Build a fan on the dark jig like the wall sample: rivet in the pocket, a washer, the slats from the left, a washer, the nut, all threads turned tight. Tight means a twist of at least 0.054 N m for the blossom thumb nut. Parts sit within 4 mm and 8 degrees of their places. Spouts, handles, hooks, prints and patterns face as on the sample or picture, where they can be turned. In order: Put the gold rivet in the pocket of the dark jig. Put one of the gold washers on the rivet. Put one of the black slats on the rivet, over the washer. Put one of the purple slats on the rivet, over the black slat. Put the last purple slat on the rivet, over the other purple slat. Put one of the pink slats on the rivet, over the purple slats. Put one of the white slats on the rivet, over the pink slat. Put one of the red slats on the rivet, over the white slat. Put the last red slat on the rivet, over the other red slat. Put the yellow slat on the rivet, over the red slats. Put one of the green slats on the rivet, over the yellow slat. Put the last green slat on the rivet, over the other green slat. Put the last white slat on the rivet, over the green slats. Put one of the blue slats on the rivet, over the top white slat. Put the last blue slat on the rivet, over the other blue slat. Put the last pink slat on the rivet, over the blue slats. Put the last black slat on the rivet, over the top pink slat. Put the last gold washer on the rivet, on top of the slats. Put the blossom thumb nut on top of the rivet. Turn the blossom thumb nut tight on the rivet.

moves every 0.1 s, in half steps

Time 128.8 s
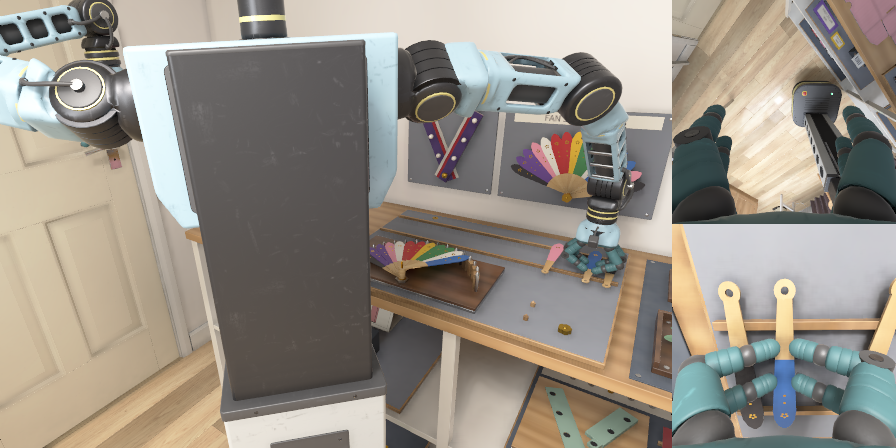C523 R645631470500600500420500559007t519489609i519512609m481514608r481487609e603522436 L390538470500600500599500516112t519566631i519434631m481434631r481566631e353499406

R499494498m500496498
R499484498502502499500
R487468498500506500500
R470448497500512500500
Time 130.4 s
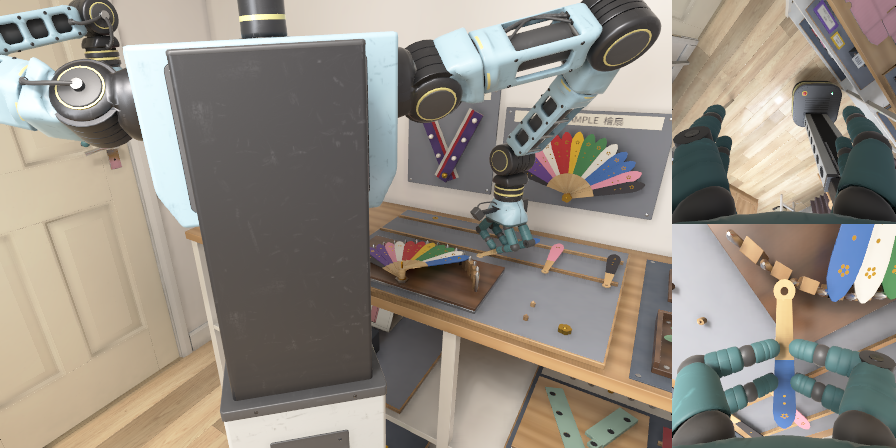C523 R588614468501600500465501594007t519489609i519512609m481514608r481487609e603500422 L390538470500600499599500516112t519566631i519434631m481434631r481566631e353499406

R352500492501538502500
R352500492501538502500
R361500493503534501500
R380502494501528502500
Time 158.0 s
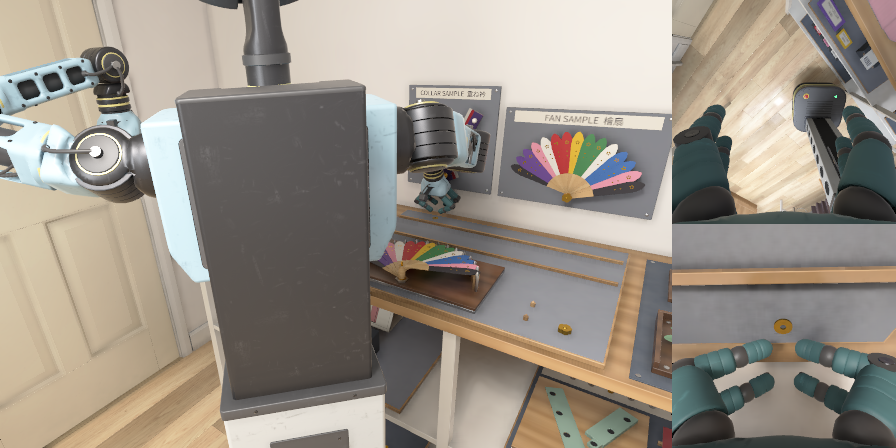C523 R578627567521594527420500560018t518483609i519517609m481517609r481483609e569556477 L390559470500600500599500516112t519566631i519434631m481434631r481566631e353520405

R498526492
R499524494t500505500i500495500m500495500r500505500
R499516494
R498510497t500505500m500495500r500505500
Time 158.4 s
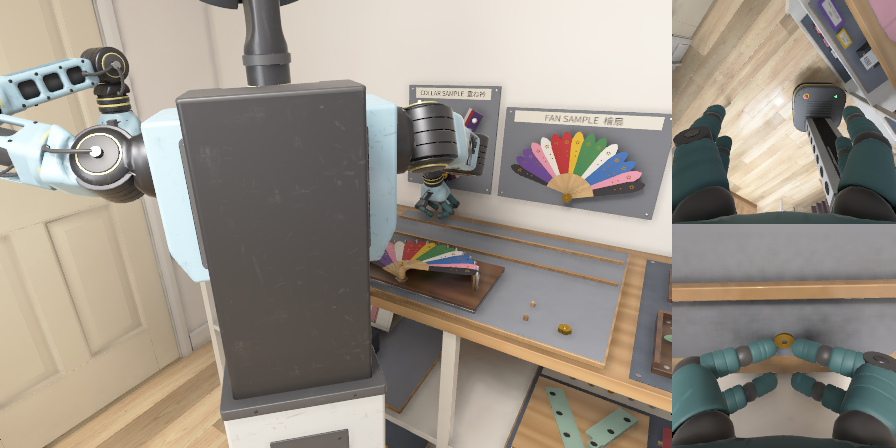C523 R577631566520594527420500560010t518487609i519513609m481513609r481487609e569558477 L390559470500600500599500516112t519566631i519434631m481434631r481566631e353520405

Rt500505500i500495500m500495500r500505500
R499504498t500505500i500495500m500495500r500505500
Rt500505500i500498500m500495500r500505500
Rt500500499i500500499m500495500r500505500
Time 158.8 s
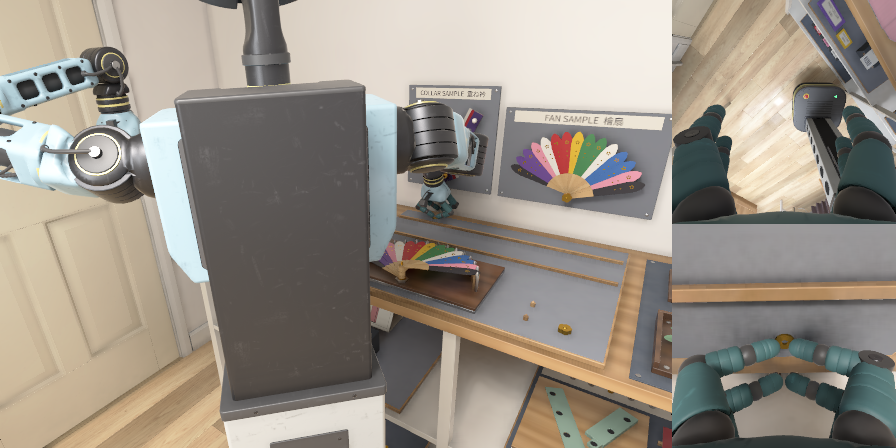C523 R577631566520594527420500560007t519489610i519512610m481509609r481491609e568558477 L390559470500600500599500516112t519566631i519434631m481434631r481566631e353520405

Rt500501498i500498498m500499499r500501499
R498504501502500499500t500503498i500495497m500498498r500502498
Rt500504498m500498497r500502497
R499502498
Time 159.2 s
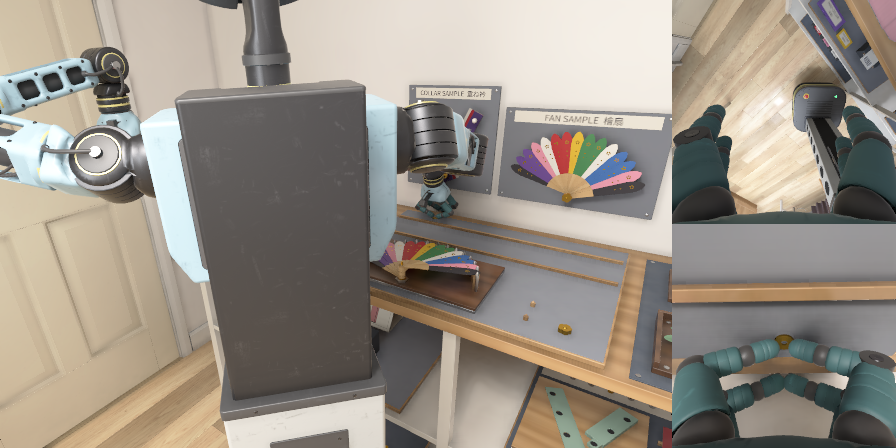C523 R577631566520594528420500560007t518489609i519512609m481507608r481493608e568558477 L390559470500600500599500516112t519566631i519434631m481434631r481566631e353520405

hold
hold
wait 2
R499500498
R499488498
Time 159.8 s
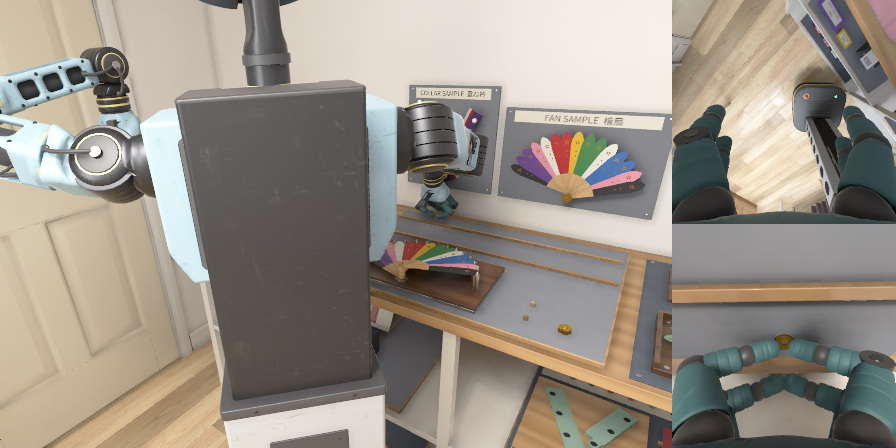C523 R577631566520594528420500560007t518489609i519512609m481507608r481493608e569558477 L390559470500600500599500516112t519566631i519434631m481434631r481566631e353520405

R499478498
R501476497i500495497
R501482497t500502500i500496498m500499500r500501500
Rm500499500r500501500
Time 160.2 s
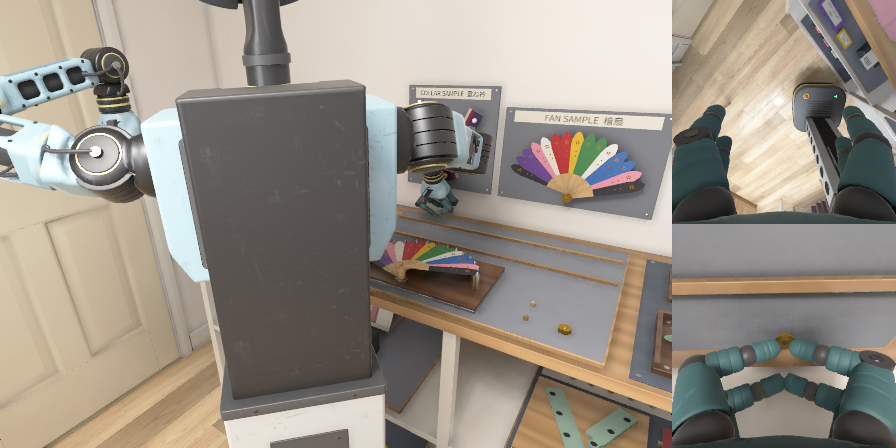C523 R577628566520594528420500560007t519490609i519512610m481507608r481493608e570557476 L390559470500600500599500516112t519566631i519434631m481434631r481566631e353520405

Rt500502499m500499500r500501500
Rr500500499
Rm500500499
hold
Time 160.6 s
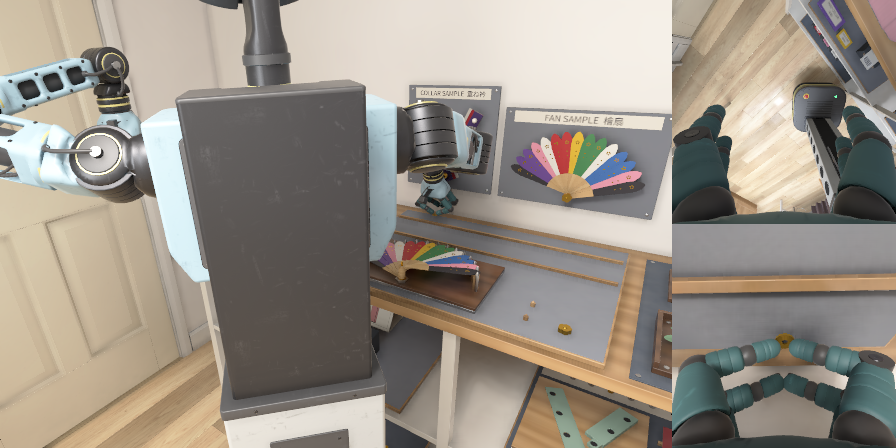C523 R577628566520594528420500560006t519490610i519512610m481507608r481493608e570557476 L390559470500600500599500516112t519566631i519434631m481434631r481566631e353520405

hold
hold
R498498497
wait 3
L501498497
R501488497e497490502 L501490497e501490502
R501474497e497476502 L501474497e501474502
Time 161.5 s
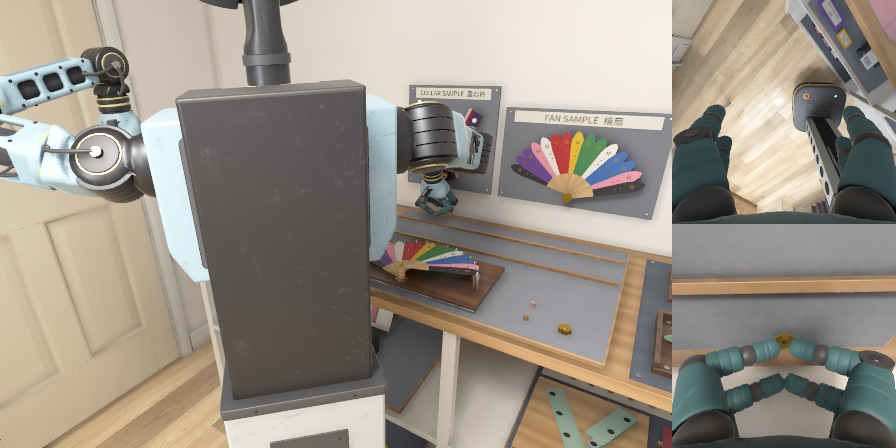C523 R577628566520594528420500560006t519490610i519512610m481507608r481493607e571557476 L390559470500600500599500516112t519566631i519434631m481434631r481566631e353520405

R501454497e498458501 L501456497e501458502
R501438497e500446500 L501438497e502444503
R501434497e498442501 L501434497e502440503
R501432497e498440501 L501434497e502438503
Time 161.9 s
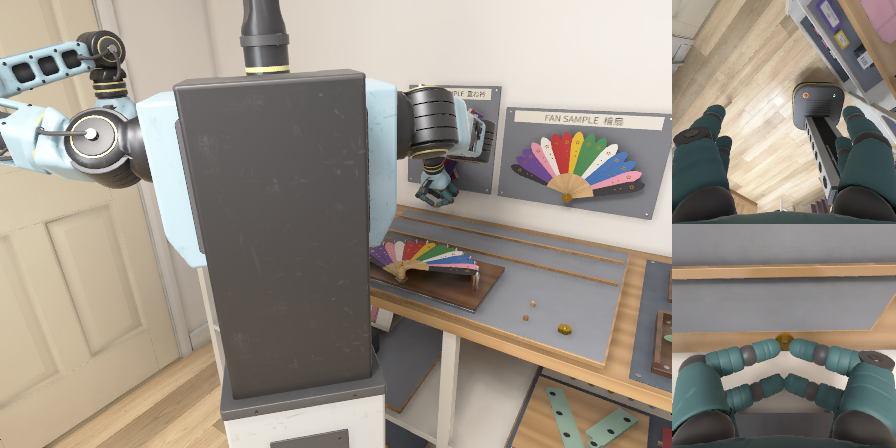C523 R577619566520594528420500560006t519490610i519512610m481507608r481493607e571549476 L390551470500600500599500516112t519566631i519434631m481434631r481566631e353513406

R499438498e497442502 L501440497e501440502
R499442498e497444502 L499444498e501442502
R498446497e497448502 L499448498e501446502
R500454496e492450502 L501454497e499448503
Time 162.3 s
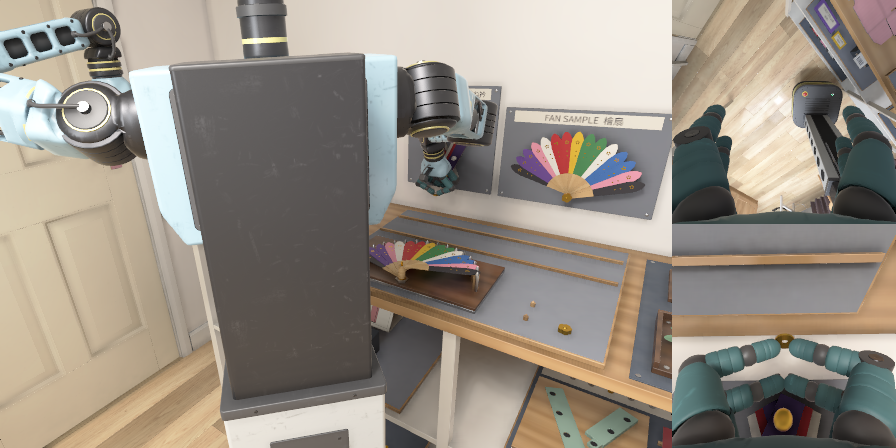C523 R577610566520594528420500560006t519490610i519512610m481507608r481493607e571540476 L390542470500600500599500516112t519566631i519434631m481434631r481566631e353504406

R501468497e490462503 L501468497e498458501
hold
hold
hold
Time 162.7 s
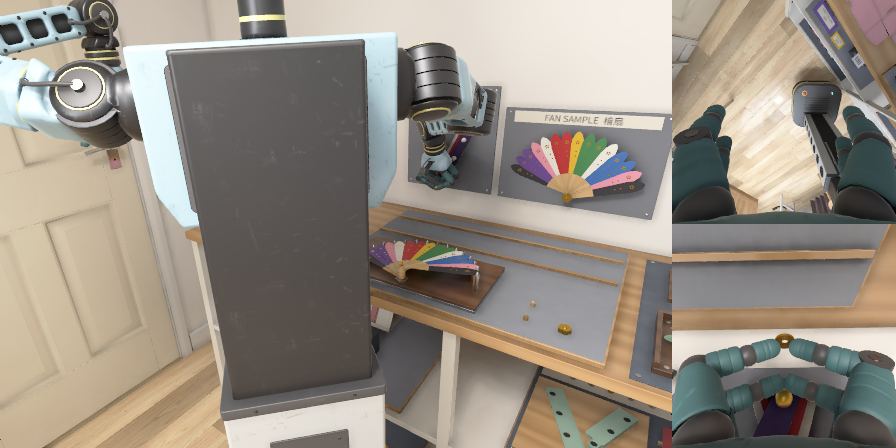C523 R577607566520594528420500560006t519490610i519512610m481507608r481493607e570536476 L390538470500600500599500516112t519566631i519434631m481434631r481566631e353499405

hold
R490498471500504500500
R478498443500508500500
R467500408500514500500
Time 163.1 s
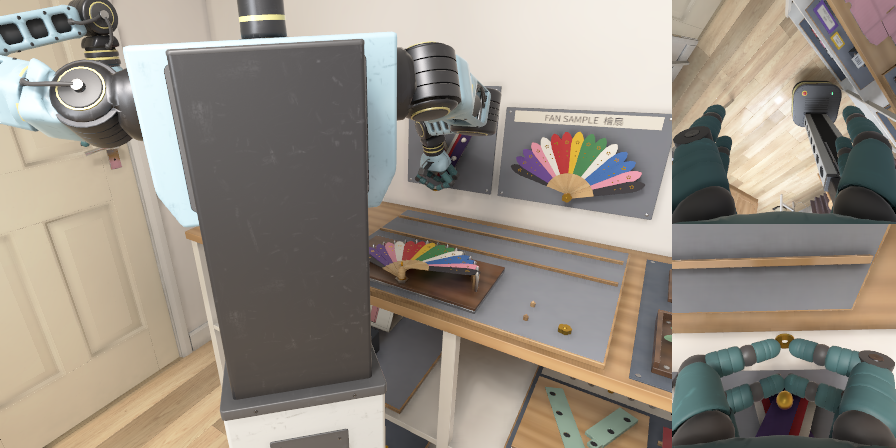C523 R576607563521594528421500561006t519490610i519512610m481507608r481493607e574536474 L390538470500600499599500516112t519566631i519434631m481434631r481566631e353499405

R457500384500520500500
R451500369498522501500t500502499i500495497m500499500r500501500
R448500364498524501500
R447502362498524501500i500495496m500498499r500502499 L499500498
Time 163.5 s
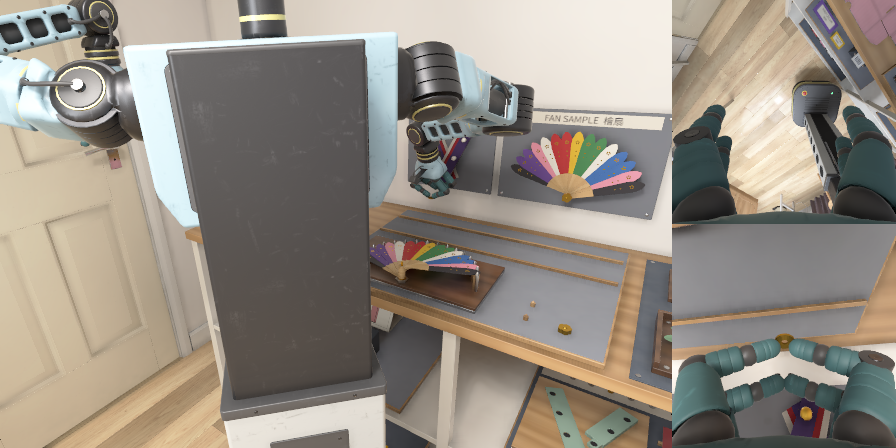C523 R569607545524594526428499569006t519489610i519512610m481507608r481493608e586534464 L390538470500600499599500516112t519566631i519434631m481434631r481566631e353499405

R447502362498524501500t500503498i500494496
R447502359498524501500
R447502359498524501500
R447502359498526501500
